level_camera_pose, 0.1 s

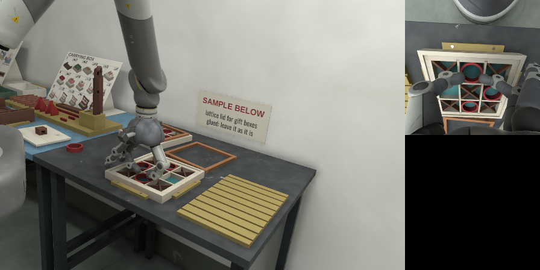R -128 414 832, 1 100 0, -85 1 53, 28, tips 0 -27 157, 30 116 165, 0 24 159, -30 117 164. Camera 447, 4 31 95, 99 -11 0
R468604458501600500415501553028t500500500i500500500m500500500r500500500

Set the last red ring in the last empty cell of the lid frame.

R468603458501600499415501553030t500500499i500510492m500502501r500508493
